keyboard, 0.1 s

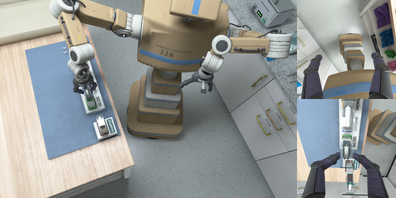R -211 1057 489, -1 100 0, 94 1 35, 25, tips 0 -21 145, 0 21 146. L 322 959 482, 0 100 0, -100 0 6, 126, tips 0 75 146, 0 -74 147. Base. Camera 1269, 9 91 40, 100 -10 0

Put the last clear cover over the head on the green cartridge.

R> f6 x15
